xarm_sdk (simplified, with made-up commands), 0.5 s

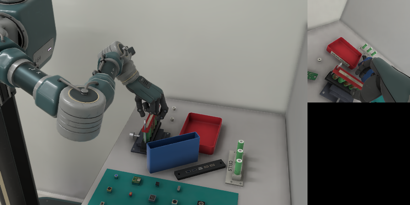R 445 17 916, 1 0 -100, 100 -4 1, 36, tips 15 21 124, 23 73 125, 6 72 125, -10 40 66, -22 39 60. Base. Camera 655 -917 1568, -18 83 -54, 98 21 0
arm.set_servo_cartesian([445.3, 17.4, 915.8, 179.3, -0.2, 87.6])
arm.set_gripper_position(321)
arm.move_thumb(14.7, 21.0, 124.1)
arm.move_index(23.4, 72.6, 125.2)
arm.move_middle(6.5, 71.9, 125.4)
arm.move_ring(-9.8, 40.4, 65.7)
arm.move_little(-21.7, 39.2, 59.6)
base.move(0.0, 0.0, 0.0)

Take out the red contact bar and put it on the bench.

arm.set_servo_cartesian([445.1, 17.5, 909.7, 179.3, -0.2, 87.5])
arm.set_gripper_position(169)
arm.move_thumb(14.7, 32.0, 124.1)
arm.move_index(23.5, 61.6, 125.2)
arm.move_middle(6.5, 60.8, 125.4)
arm.move_ring(-9.8, 40.4, 65.8)
arm.move_little(-21.4, 39.1, 59.0)
base.move(-0.1, 0.1, 0.0)
